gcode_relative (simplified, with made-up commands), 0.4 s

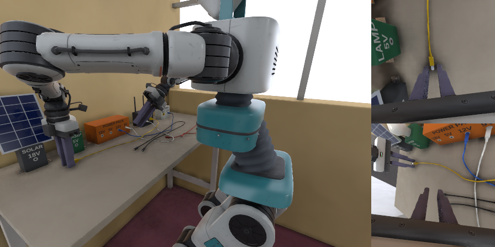R 454 35 112, 18 69 -70, 0 -71 -70, 21. L 551 306 13, 0 0 -100, -100 -8 0, 21. Base. Camera -94 585 352, 46 -84 -30, -87 -48 2

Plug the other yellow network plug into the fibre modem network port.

T2 G91 G1 X0.0 Y0.0 Z0.0 A0.0 B0.0 C0.0 S0.0
